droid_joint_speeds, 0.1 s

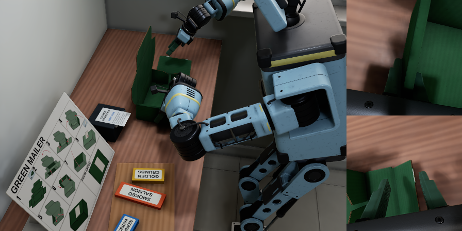R joints 84 83 -84 124 50 -52 60, 467 -391 947, 59 4 -81, -6 -99 -9, 46. L joints 83 12 -91 99 37 -85 83, 477 -23 865, 47 -4 -88, -11 -99 -1, 9. Torso joints 472. Base. Camera 315 1189 1982, 6 -74 -67, -100 -10 2

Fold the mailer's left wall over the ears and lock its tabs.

[-0.03, -0.11, 0.00, -0.80, 1.10, 0.23, -1.31, 0.59, -0.01, 0.09, 0.10, -0.04, 0.05, -0.03, 0.07, 0.93, 0.000, 0.000, 0.000, 0.00]
